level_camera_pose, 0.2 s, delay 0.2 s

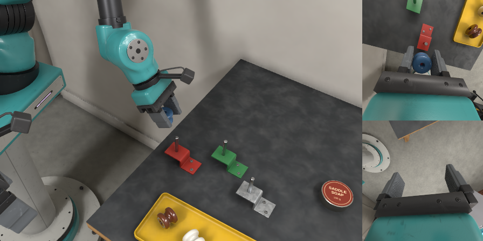R -254 495 286, 39 92 1, 66 -28 -70, 94. L -20 637 602, 44 87 -22, -46 1 -89, 39. Camera 773, 1 73 68, 100 -2 0
R436624321539592501566472430094 L495659401544587478454501411039

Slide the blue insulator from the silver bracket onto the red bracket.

L496660400544587478453501411000
